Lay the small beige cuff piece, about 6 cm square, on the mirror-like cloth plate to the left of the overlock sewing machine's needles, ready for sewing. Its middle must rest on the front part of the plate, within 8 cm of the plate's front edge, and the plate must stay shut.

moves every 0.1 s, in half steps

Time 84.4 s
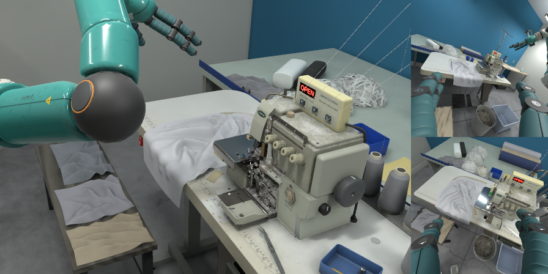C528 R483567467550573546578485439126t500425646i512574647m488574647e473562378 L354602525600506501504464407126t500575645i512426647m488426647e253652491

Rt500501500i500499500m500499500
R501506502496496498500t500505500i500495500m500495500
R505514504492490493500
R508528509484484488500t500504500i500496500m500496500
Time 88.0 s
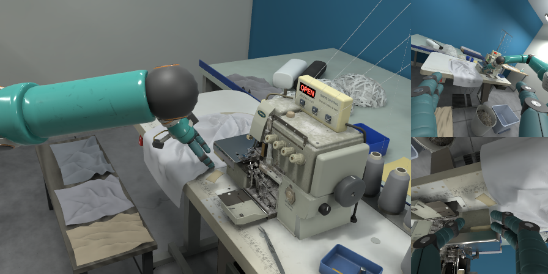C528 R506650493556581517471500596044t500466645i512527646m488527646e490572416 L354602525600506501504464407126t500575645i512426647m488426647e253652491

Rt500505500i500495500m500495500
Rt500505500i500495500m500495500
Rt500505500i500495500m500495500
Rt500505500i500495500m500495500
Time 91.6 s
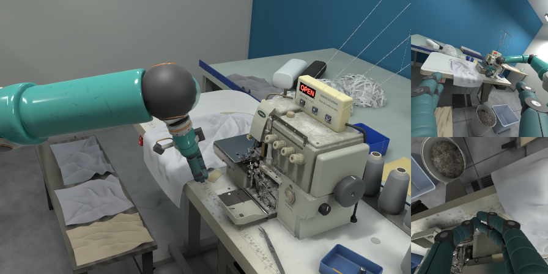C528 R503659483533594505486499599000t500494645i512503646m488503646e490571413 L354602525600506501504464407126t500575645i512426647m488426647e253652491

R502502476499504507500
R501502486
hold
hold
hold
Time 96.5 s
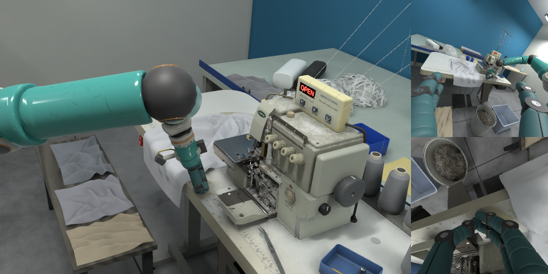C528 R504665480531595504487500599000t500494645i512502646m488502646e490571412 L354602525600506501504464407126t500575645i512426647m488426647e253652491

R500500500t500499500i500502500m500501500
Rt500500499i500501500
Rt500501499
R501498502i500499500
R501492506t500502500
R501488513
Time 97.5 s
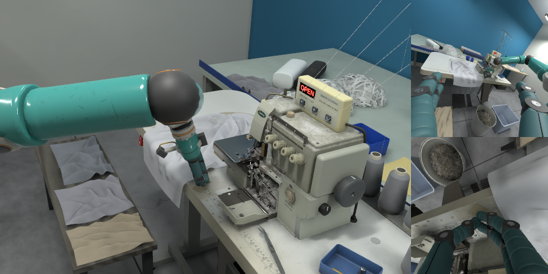C528 R504664487531595504487500599000t500494645i512503646m488503646e491575417 L354602525600506501504464407126t500575645i512426647m488426647e253652491

R501512506
R499508498
R499506489t500503499i500496499m500496499
R497506483t500507496i500493497m500493497
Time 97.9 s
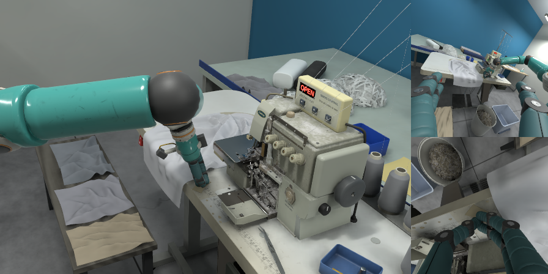C528 R504665487531595505487500599000t500494645i512502646m488502646e491576417 L354602525600506501504464407126t500575645i512426647m488426647e253652491

R496506477t500509496i500492497m500491497
R495504480
R498504485t500508496m500493497
R499504489i500493497
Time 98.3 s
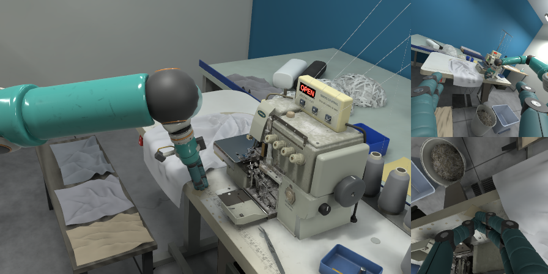C528 R503665483531595504487500599000t500495645i512500645m488500646e491574415 L354602525600506501504464407126t500575645i512426647m488426647e253652491

R499504494m500493496
hold
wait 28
R499500498500506504500
R500496500500512509500t500504497i500498498m500498498
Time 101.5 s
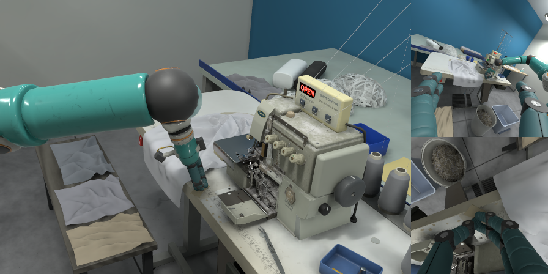C528 R503665483531595504487500599000t500494644i512500645m488500646e491573415 L354602525600506501504464407126t500575645i512426647m488426647e253652491

R503492501502520515500t500494499i500509500m500509500
R501488502502528520500t500486501i500518501m500518501
R501488502503530521500t500485501i500518501m500518501
R499490503503530521500t500489502m500514501
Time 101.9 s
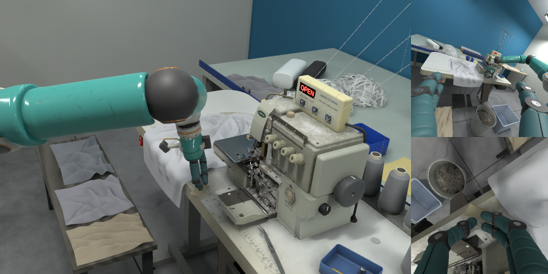C528 R503663483517599500507498600012t500484645i512513646m488513646e490573415 L354602525600506501504464407126t500575645i512426647m488426647e253652491

R499494503503532521500
R498498504502530520500
R499502503501524518500
R499504503501518513500
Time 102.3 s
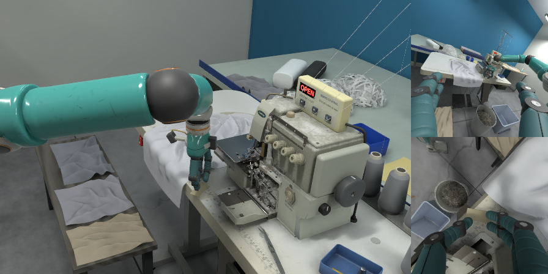C528 R502663484502600499529500596023t500479646i512519646m488520647e491574416 L354602525600506501504464407126t500575645i512426647m488426647e253652491

R500504500501510506500
hold
hold
hold
hold
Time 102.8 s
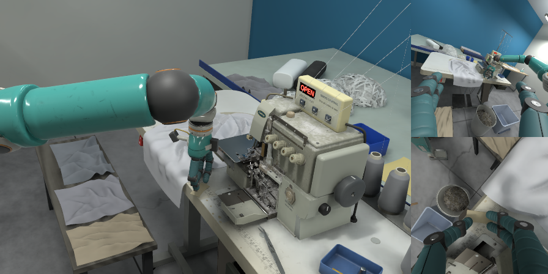C528 R502663484499600500533500594023t500479646i512519646m488520647e491574416 L354602525600506501504464407126t500575645i512426647m488426647e253652491

R507506501499496498500
R513510499501494497500
R509512500
R504508500
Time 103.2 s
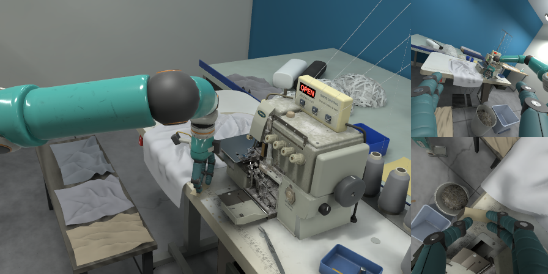C528 R504665484500600500531500595023t500479646i512520646m488520647e491575416 L354602525600506501504464407126t500575645i512426647m488426647e253652491

R500504500
R500502500
hold
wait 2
R500504500
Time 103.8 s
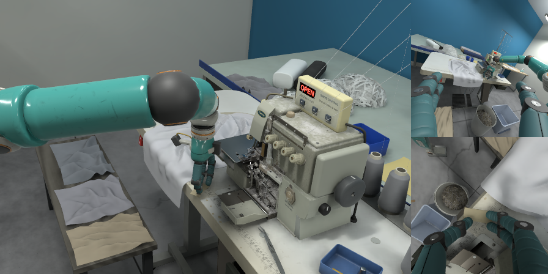C528 R504665484500600500531500595023t500479646i512520646m488520647e491575416 L354602525600506501504464407126t500575645i512426647m488426647e253652491

hold
R500504500
R500504500
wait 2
Rt500505500i500496500m500495500
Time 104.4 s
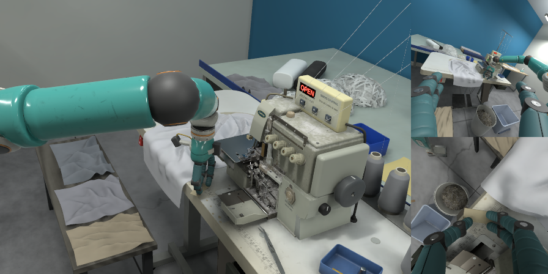C528 R504666484500600500531500595023t500479645i512520646m488520647e491575417 L354602525600506501504464407126t500575645i512426647m488426647e253652491

R500506500
Rt500505500
Rt500504500i500496500m500495500
R500506500t500504500i500496500m500495500
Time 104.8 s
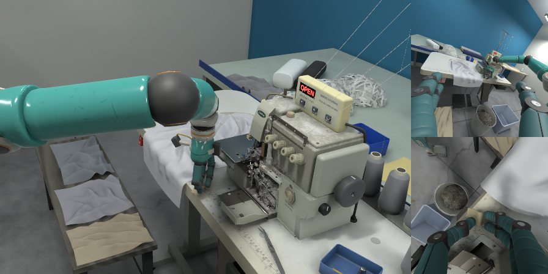C528 R504666484501600500531500595013t500485645i512515646m488515646e491575417 L354602525600506501504464407126t500575645i512426647m488426647e253652491

Rt500504500
R500508500t500504500i500496500m500495500
Rt500503501i500496501
R499506498t500503501m500496501
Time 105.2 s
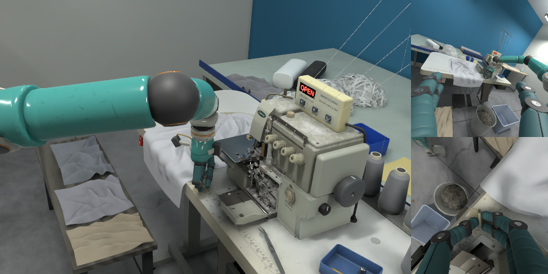C528 R504666484501600500531499595002t500491645i512511646m488509646e491576417 L354602525600506501504464407126t500575645i512426647m488426647e253652491

Rt500503501i500497501m500496501
Rt500504500i500496500m500496500
Rt500504500i500495500m500495500
Rt500505500i500495500m500494500
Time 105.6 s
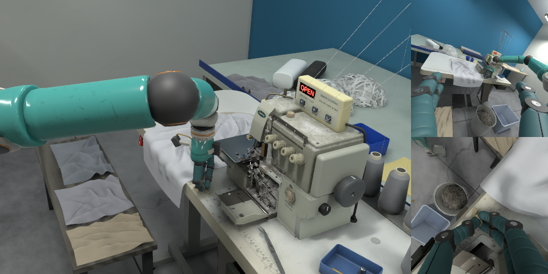C528 R504666484501600501531499595000t500494646i512506647m488506647e491575417 L354602525600506501504464407126t500575645i512426647m488426647e253652491

Rt500499500i500495500
Ri500494500m500498499
Rt500505498i500496499m500495498
R499508498t500511496i500494497m500493496
Rt500515494i500492495m500490495
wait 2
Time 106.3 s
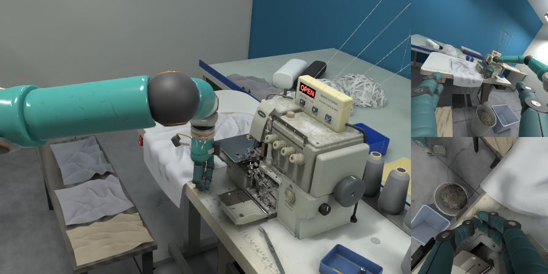C528 R504666484501600500531499595000t500494646i512505647m488504647e491575417 L354602525600506501504464407126t500575645i512426647m488426647e253652491

R500488500
R500472500
R500448500
R500426500
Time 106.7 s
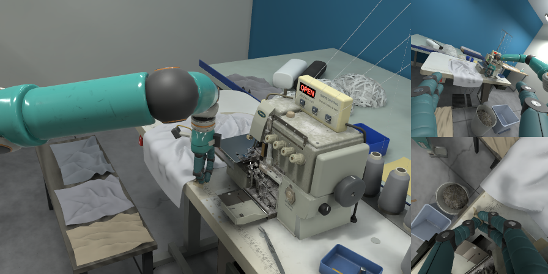C528 R504658484501600500531500595000t500494646i512505647m488504647e490573415 L354602525600506501504464407126t500575645i512426647m488426647e253652491

R504410507498502501500
R511406512499506503500
R522410522499510503500
R532418532498514501500
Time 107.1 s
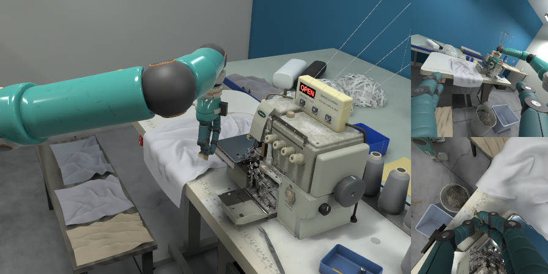C528 R507640487500600500535500594000t500494646i512505647m488504647e490570414 L354602525600506501504464407126t500575645i512426647m488426647e253652491

R547444547500516500500
R558472554500516500500
R553504548498512501500
R540524537500510500500
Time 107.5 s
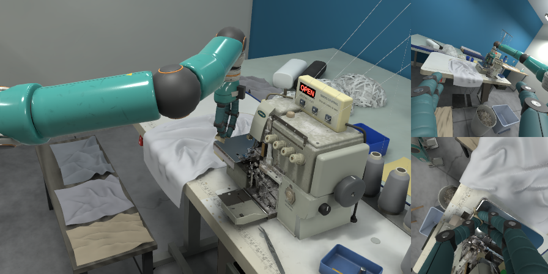C528 R519633498499600499545501589000t500494646i512505647m488504647e491577427 L354602525600506502504464407126t500575645i512426647m488426647e253652491

R525532525
R514530513
R507524505499500498500
R503518501
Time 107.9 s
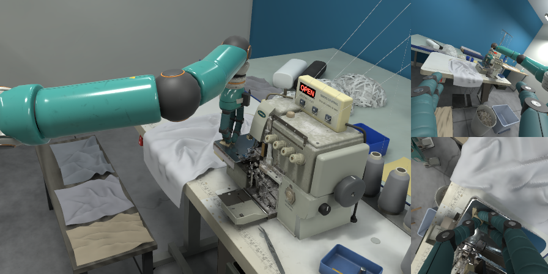C528 R522639501499600499547501588000t500494646i512505647m488504647e492581433 L354602525600506502504464407126t500575645i512426647m488426647e253652491

R500510500
hold
hold
R500500500
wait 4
Rt500509496i500494497m500493497
Rt500500498i500501498m500502498
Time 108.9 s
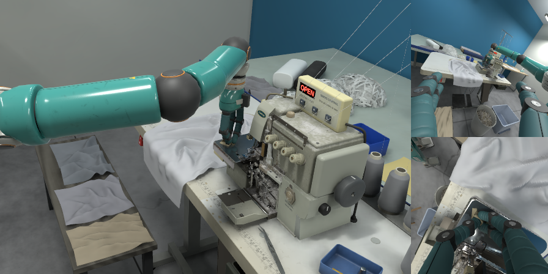C528 R522639501500600499547501588000t500494646i512506647m488504647e492581433 L354602525600506501504464407126t500575645i512426647m488426647e253652491

Rt500492499i500507499m500509499
Rt500490500i500509500m500510500
Rt500489501i500509501m500510501
Rt500495501i500505501m500505501
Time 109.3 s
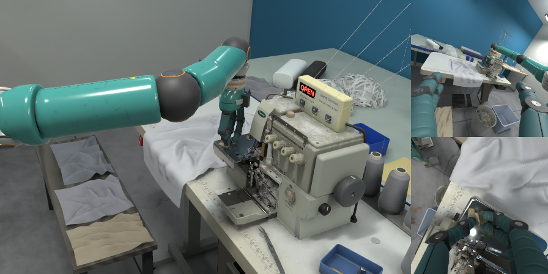C528 R522639501500600499547501588012t500485646i512514647m488514647e492581433 L354602525600506501504464407126t500575645i512426647m488426647e253652491

Ri500501500m500501500
Rt500501500
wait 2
R500502500t500493500i500507500m500507500
Rt500490500i500510500m500510500
R500502500t500490500
R500504500t500492500
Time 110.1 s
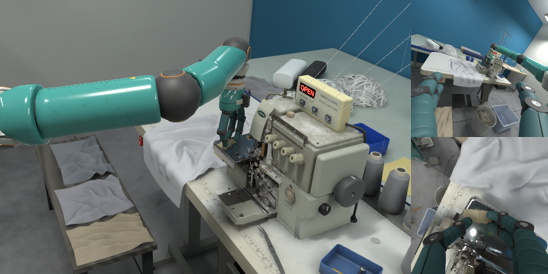C528 R522640501500600499547501588028t500477646i512522646m488522647e492581433 L354602525600506501504464407126t500575645i512426647m488426647e253652491

Rt500494500m500504500
Ri500502500
Ri500503501
Rt500498500m500503501
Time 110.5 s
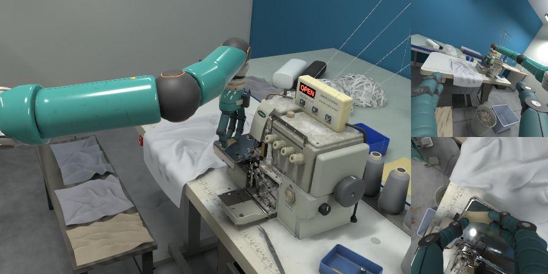C528 R522640501500600499547501588033t500473645i512523646m488524646e492581433 L354602525600506501504464407126t500575645i512426647m488426647e253652491

hold
Rt500501500i500500501m500501500
Rt500506499i500497499m500496499
R500498500t500505499m500497499
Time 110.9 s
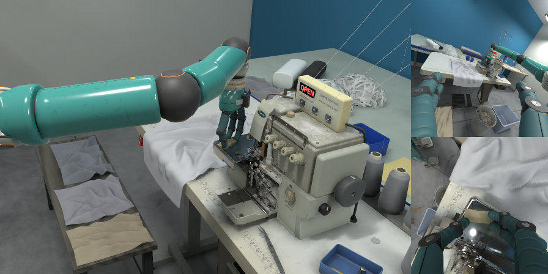C528 R522640501500600499547501588031t500475645i512522646m488523646e492581432 L354602525600506501504464407126t500575645i512426647m488426647e253652491

R500488500t500495500i500507500m500506500
R495472498501500497500t500481501i500520501m500520501
R486456496503500494500t500476501i500526501m500525501
R470446492505500488500t500481500
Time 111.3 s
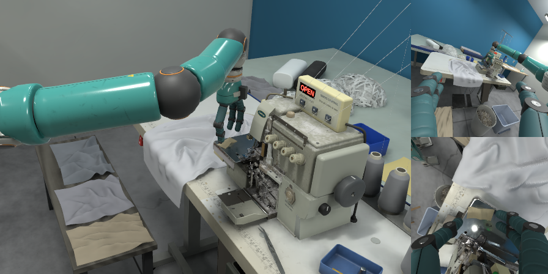C528 R520633500503600501547498588066t500458646i512541647m488541647e492579430 L354602525600506501504464407126t500575645i512426647m488426647e253652491

R448444486505500481500
R431448479507500475500
R422458475507500475500
R420472476506500478500
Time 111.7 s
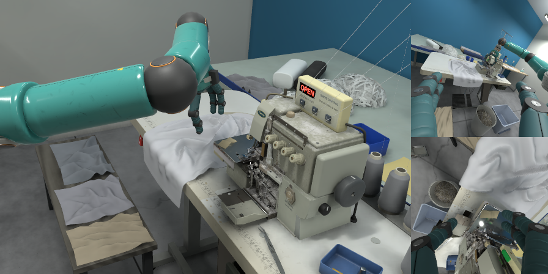C528 R505622496521598506545485588079t500451645i512548647m488547647e490570418 L354602525600506501504464407126t500575645i512426647m488426647e254652491

R426482480506500483500
R440490483506500485500
R458494487503500489500
R474496491502500495500
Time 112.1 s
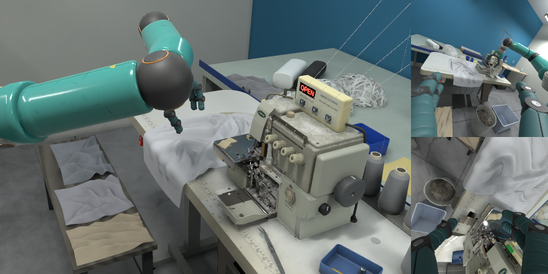C528 R494620492532594510543476587079t500451645i512548647m488548647e488566412 L354602525600506501504464407126t500575645i512426647m488426647e254652491

R489500497
R497500499500498500500
hold
hold
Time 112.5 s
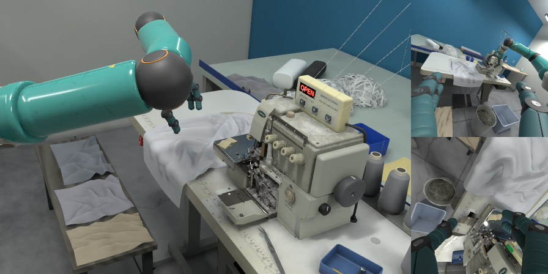C528 R493620492532594510543476587079t500451645i512548647m488548647e488566412 L354602525600506501504464407126t500575645i512426647m488426647e253652491

hold
hold
hold
hold
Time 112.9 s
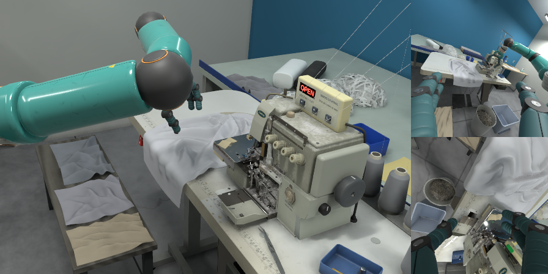C528 R493620492532594510543476587079t500451645i512548647m488548647e488566412 L354602525600506501504464407126t500575645i512426647m488426647e253652491

hold
hold
hold
hold
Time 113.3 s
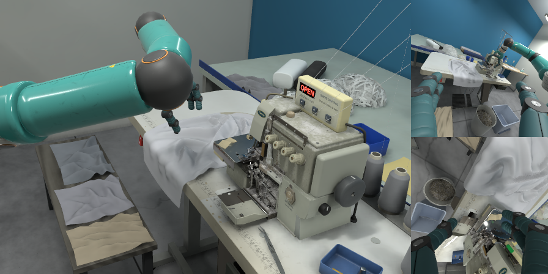C528 R493620492532594510543476587079t500451645i512548647m488548647e488566412 L354602525600506501504464407126t500575645i512426647m488426647e253652491

done
